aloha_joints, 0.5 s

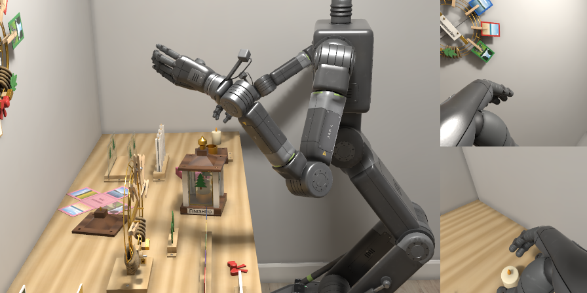R joints 1 80 -35 114 0 -37 142, 438 -402 111, 51 43 -74, 64 -76 1, 57, tips 15 11 124, 23 83 125, 6 83 126, -10 40 66, -22 39 60. L joints 9 27 39 124 89 -47 45, 415 352 493, 51 -84 18, -76 -54 -36, 96, tips 15 12 123, 21 -106 124, 4 -106 125, -13 -107 122, -28 -104 102. Torso joints 335. Base. Camera 44 1840 752, 17 -93 -32, -99 -17 -2
[0.151, 0.463, 0.681, 2.158, 1.554, -0.824, 0.787, 1.00, 0.015, 0.012, 0.123, 0.021, -0.106, 0.124, 0.004, -0.106, 0.125, -0.013, -0.107, 0.122, -0.028, -0.104, 0.102, 0.009, 1.398, -0.604, 1.992, 0.009, -0.642, 2.482, 0.59, 0.015, 0.011, 0.124, 0.023, 0.083, 0.125, 0.006, 0.083, 0.126, -0.010, 0.040, 0.066, -0.022, 0.039, 0.060, 0.335, 0.000, 0.000, 0.000]

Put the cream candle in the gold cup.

[0.151, 0.463, 0.681, 2.158, 1.553, -0.824, 0.788, 1.00, 0.015, 0.012, 0.123, 0.021, -0.106, 0.124, 0.004, -0.106, 0.125, -0.013, -0.107, 0.122, -0.028, -0.104, 0.102, -0.087, 1.380, -0.557, 1.891, -0.164, -0.509, 2.650, 0.58, 0.015, 0.011, 0.124, 0.023, 0.082, 0.125, 0.006, 0.082, 0.126, -0.010, 0.040, 0.065, -0.021, 0.039, 0.060, 0.335, 0.000, 0.000, 0.000]
